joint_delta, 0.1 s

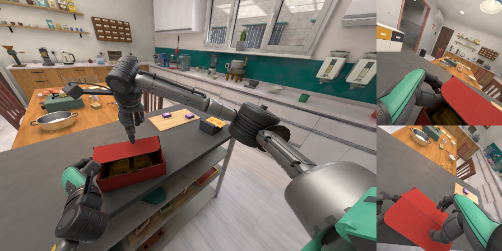R joints 94 25 -70 95 61 -96 62, 538 -21 196, -14 -1 -99, 99 2 -14, 56, tips 15 12 124, 24 82 125, 6 82 125, -10 40 66, -22 40 59. L joints 23 28 -45 126 -37 -79 129, 532 101 113, 84 -36 -42, -46 -87 -18, 1, tips 17 -40 124, 25 -57 126, 6 -53 122, -10 -43 56, -22 -42 51. Torso joints 239. Base. Head -25 25. Camera 142 -38 463, 76 -38 -53, -42 -91 6

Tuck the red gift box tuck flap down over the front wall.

R499498499500499501500501t500500500i500500500m501499500r500500499l500500500 L501501500498509502494499t502485494i496517493m500500501r500500500l500500500 B500500500
